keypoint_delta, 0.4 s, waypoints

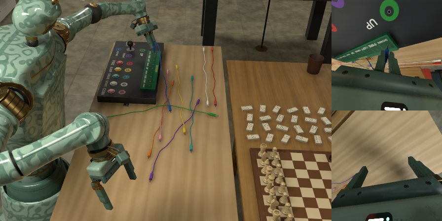R -118 838 742, 31 94 -15, -47 1 -89, 110. L -59 993 1872, 37 84 -39, 75 -2 66, 11. Base. Camera 1840, 0 60 80, 100 -1 0

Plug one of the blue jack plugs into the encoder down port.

R502500502499500500499499500 L502517500488504495504503509 B500500500
